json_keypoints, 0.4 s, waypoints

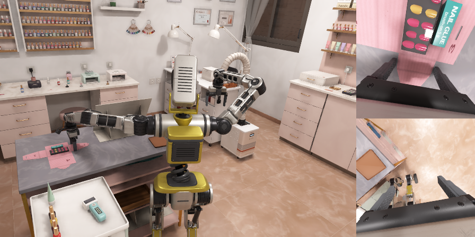R 378 -272 317, 0 0 -100, 0 -100 0, 110. L 361 674 14, 0 0 -100, 90 44 0, 96. Base. Camera -1159 191 898, 91 -13 -41, -11 -99 6
{"right": {"points": [377.9, -271.8, 436.7, 377.9, -206.8, 316.7, 377.9, -336.8, 316.7]}, "left": {"points": [360.8, 674.2, 133.6, 412.9, 699.5, 13.5, 308.1, 648.8, 13.7]}, "base": [0.0, 0.0, 0.000]}

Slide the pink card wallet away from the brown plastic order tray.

{"right": {"points": [377.9, -271.8, 436.7, 377.9, -206.8, 316.7, 377.9, -336.8, 316.6]}, "left": {"points": [359.3, 674.2, 136.2, 416.7, 701.7, 16.5, 303.1, 646.8, 15.9]}}
